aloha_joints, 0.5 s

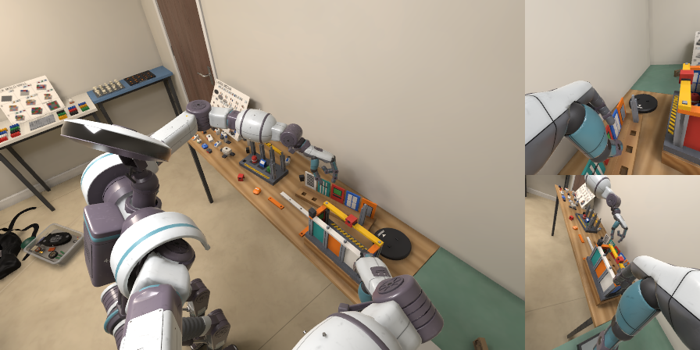R joints 72 122 -49 116 141 -57 -56, 430 -568 343, 0 0 -100, 71 70 0, 119, tips 21 -14 152, 30 130 154, 6 130 154. L joints 116 30 -97 91 94 -31 20, 787 -127 195, -12 -39 -91, -72 67 -19, 19, tips 21 -31 153, 23 -85 155, 8 -54 93. Torso joints 441. Camera 105 -689 1065, 39 62 -68, 78 -61 -11
[2.017, 0.516, -1.691, 1.586, 1.641, -0.535, 0.354, 0.16, 0.021, -0.031, 0.153, 0.023, -0.085, 0.155, 0.008, -0.054, 0.093, 1.250, 2.132, -0.858, 2.017, 2.453, -0.989, -0.980, 1.00, 0.021, -0.014, 0.152, 0.030, 0.130, 0.154, 0.006, 0.130, 0.154, 0.441]

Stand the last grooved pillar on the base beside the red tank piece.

[2.030, 0.225, -1.646, 1.295, 1.767, -0.729, -0.067, 0.15, 0.021, -0.031, 0.153, 0.023, -0.085, 0.155, 0.008, -0.055, 0.093, 1.252, 2.131, -0.860, 2.016, 2.455, -0.988, -0.982, 1.00, 0.021, -0.014, 0.152, 0.030, 0.130, 0.154, 0.006, 0.130, 0.155, 0.441]
